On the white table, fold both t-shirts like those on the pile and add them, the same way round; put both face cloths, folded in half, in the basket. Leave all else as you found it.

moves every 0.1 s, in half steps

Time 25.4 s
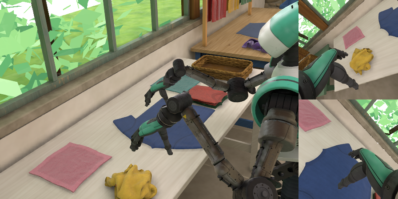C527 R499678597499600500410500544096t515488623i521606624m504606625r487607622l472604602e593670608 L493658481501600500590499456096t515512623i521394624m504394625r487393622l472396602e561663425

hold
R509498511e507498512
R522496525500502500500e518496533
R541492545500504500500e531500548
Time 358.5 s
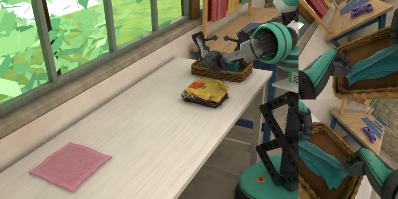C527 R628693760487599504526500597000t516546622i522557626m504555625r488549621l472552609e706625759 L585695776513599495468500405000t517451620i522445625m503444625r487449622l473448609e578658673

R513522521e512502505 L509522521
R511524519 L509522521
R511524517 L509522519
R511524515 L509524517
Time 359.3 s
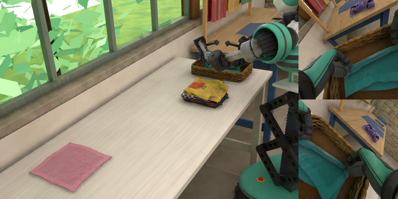C527 R632703767487599504526500597000t516546622i522557626m504555625r488549621l472552609e710629760 L589706783513599495468500405000t517451620i522445625m503444625r487449622l473448609e584660680

R504516506 L503514508
hold
R502502498 L500502500
hold
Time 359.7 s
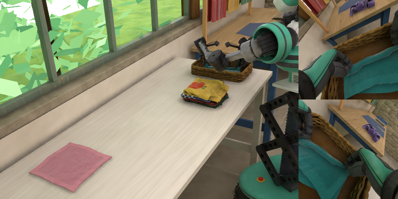C527 R632705767487599504526500597000t516546622i522557626m504555625r488549621l472552609e711630760 L589707784513599495468500405000t517451620i522445625m503444625r487449622l473448609e585660681

hold
R502502502 L502502506
R504504504 L505504512
R506506506 L509506517
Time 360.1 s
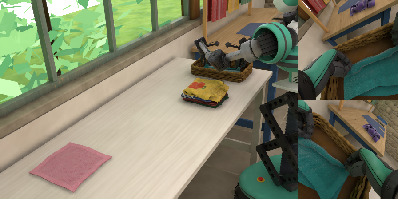C527 R633706768487599504526500597000t516546622i522557626m504555625r488549621l472552609e711630760 L590707785513599495468500405000t517451620i522445625m503444625r487449622l473448609e586660683

R506508506 L511506517
R506506506t501514494i498487495m501496498r500503500l500503500 L507506512t500490496i498510496m501505498r500498500l499497501
R506502506t500501499i498494497m501499499r500506500l500505500 L505504510t499503501i499503498m501501499r500495500l499494501
R504500506t499486502i499505499m500508500r500513501l500512500 L503500510t498518504i500492500m501493500r500487501l498485501
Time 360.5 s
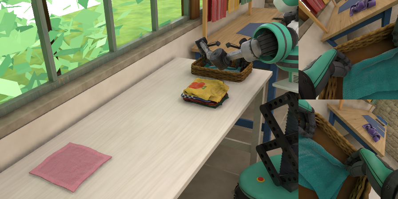C527 R634706769487599504526500597000t517546622i522558626m504556625r488554621l472555609e712631761 L592708787513599495468500405000t517452621i521443625m503443625r487446622l474445609e588659685

R504498504t498489503i499500499m500502500r500506500l500505500 L505498510t498514504i500498500m501498500r500494500l499494500
R502494504t498484502i500506500m500507500r500508500l500508500 L505494510t498519503i500493500m501493500r500492500l497490500
R500488502t499493501i500503500m500503500r500503500l500503500 L507490510i500498500m500498500r500498499l500496499
R500478500t500494500i500505500m500505500r500505500l500507500e504482502 L506476506t499514500i500494500m500494500r500493500l500492500
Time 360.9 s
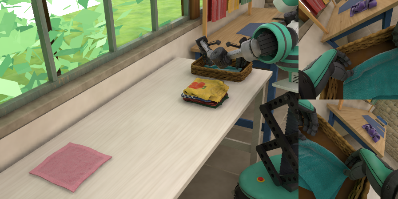C527 R634705770487599504526500597017t515530624i521562625m504563625r488563622l473564610e713630761 L593707790513599495468500405020t515473625i521438625m504437625r487437622l472434609e590658687

R500466498t500499500i500502500m500502500r500502500l500503500e504476502 L504464502t500503500i500498500m500498500r500498500l501498500
R498452498500498500500t500498500i500503500m500503500r500503500l500504500e506474502 L500448500i500496500m500496500r500496500l500497500
R494442496t500498500i500502500r500503500e504472500 L498436496500496500500t501498500i500497500m500497500r500497500l500498500
R491438491500494500500t500498500i500502500m500502500l500502500 L493432488500492500500i500497500l500497500
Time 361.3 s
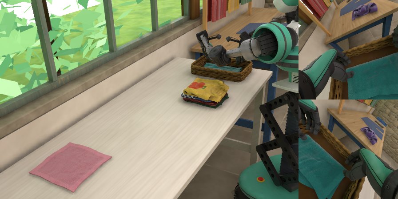C527 R633695769486599503525500597022t515528624i521565625m504566625r488566622l473568610e713625761 L593696790513599496470500405026t515475625i521433625m504433625r487432622l473430609e588656687

R487438485500490500500t500497500i500502500m500502500r500502500l500502500 L483434477500490500500t500501500i500497500m500498500r500498500
R483440479500486500500t500498500i500502500 L474438468500488500500e462486466
R480440475500486500500t500498500i500503500m500502500r500502500l500502500 L470442462500486500500t500502500i500498500m500498500r500498500l500498500
R478444473500486500500t500498500m500502500r500502500l500502500e488470493 L468446460500486500500
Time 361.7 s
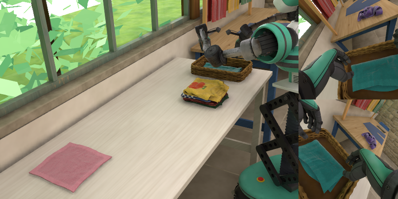C527 R630683765486599502516500599027t515526624i521568625m504568625r488568622l473570610e714620761 L587684783513599497479500402030t515476625i521430625m504431625r487430622l473428609e581653681

R476444470500484500500t500497500i500502500m500503500r500503500l500503500 L468448460500484498500t500502500i500498500m500498500r500498500l500497500
R476448468500482500500t500497500i500503500m500503500r500503500l500503500 L467452458498484498500t500502500m500498500r500498500
R476452468500482500500t500497500 L467458458498484500500t500502500i500498500m500498500r500498500
R478462475500486500500i500502500m500502500r500502500l500502500 L470466466500486500500
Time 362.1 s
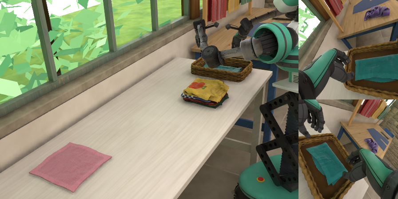C527 R625673759486599501503500600034t515523624i521571625m504571625r488572622l473574610e711614760 L580674775513599499490500400034t515478625i521428625m504428625r487428622l473426609e575651673

R483474481500490500500 L478478475500490500500
R491488489498494500500 L489490485
hold
hold
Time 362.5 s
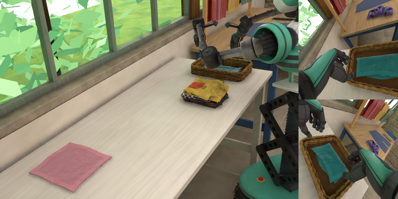C527 R623670757486599500500500600035t515522624i521572625m504572625r488573622l473575610e710613759 L578672773514599499493500400035t515478625i521428625m504428625r487427622l473426609e573650670

hold
B499502503
B497506513
R500498498 L498498498 B495513529
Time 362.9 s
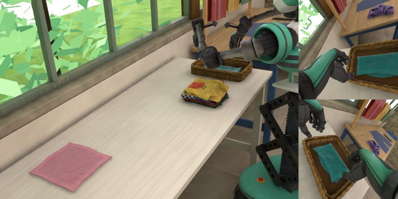C527 R620670755486599499498501600035t515522624i521572625m504572625r488573622l473575610e708613759 L575672770513599499495500400035t515478625i521428625m504428625r487427622l473426609e572650667

B492520544
B488527557
B485531566
B484534574
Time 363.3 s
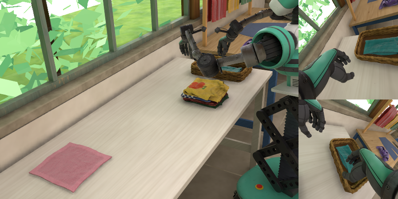C527 R597670731487599497481501598035t515522624i521572625m504572625r488573622l473575610e686613752 L550672739514599502512500401035t515478625i521428625m504428625r487427622l473426609e565650641

R502498496502500500500 B484535577
B483535577
B484533574
B486531567
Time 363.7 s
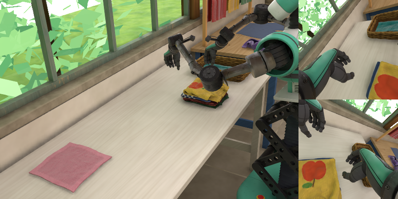C527 R573670697487599495460500592035t515522624i521572625m504572625r488573622l473575610e656613735 L526672693513599505533500406035t515478625i521428625m504428625r487427622l473426609e562650601

B488526558
B491521545
B494514531
B498507515
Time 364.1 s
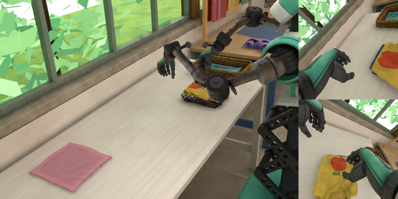C527 R564670675488599494450500587035t515522624i521572625m504572625r488573622l473575610e639613722 L517672667512599507544501410035t515478625i521428625m504428625r487427622l473426609e564650576

B499503504
B500505499
B500510499
B501515499
